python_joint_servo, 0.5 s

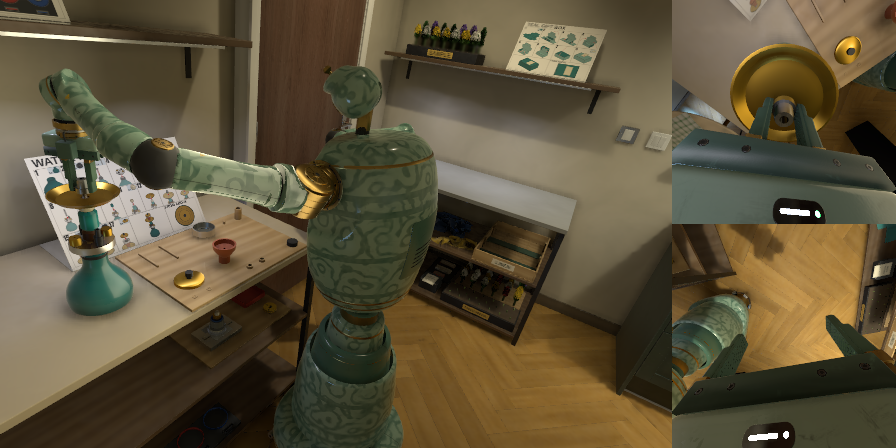R joints 92 14 87 122 52 122 2, 192 -568 175, 0 0 -100, 0 -100 0, 110. L joints 126 61 -101 66 146 -133 -2, 522 512 326, 0 0 -100, -82 -57 0, 30. Torso joints 276. Base. Camera -384 918 716, 44 -78 -44, -83 -54 13
right.servo_j([1.602, 0.253, 1.521, 2.122, 0.912, 2.127, 0.042])
right.gripper.move(0.110)
left.servo_j([2.195, 1.070, -1.768, 1.145, 2.540, -2.326, -0.035])
left.gripper.move(0.030)
torso.move(0.276)
base.move(0.000, 0.000, 0.000)

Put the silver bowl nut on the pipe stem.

right.servo_j([1.602, 0.252, 1.520, 2.122, 0.912, 2.127, 0.043])
left.servo_j([2.168, 1.081, -1.758, 1.164, 2.512, -2.292, -0.051])
left.gripper.move(0.000)
